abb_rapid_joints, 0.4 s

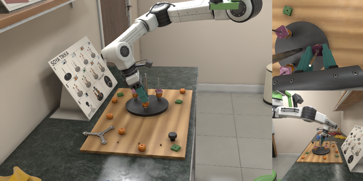R joints 28 83 -108 86 -78 87 -134, 720 133 909, -39 -8 -92, -19 98 0, 27. Torso joints 457. Base. Camera 475 1347 1494, 20 -89 -41, -98 -20 -6
MoveAbsJ [27.5,83.5,-108.2,85.9,-77.8,87.5,-133.8], vmax, fine, tool0;
g_MoveTo 27.1;
Set_torso [457.3];
Set_base [0.0,0.0,0.0];

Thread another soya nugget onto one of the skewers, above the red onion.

MoveAbsJ [27.6,83.5,-108.2,86.1,-77.8,87.4,-133.7], vmax, fine, tool0;
g_MoveTo 39.2;
Set_base [0.1,0.0,0.0];
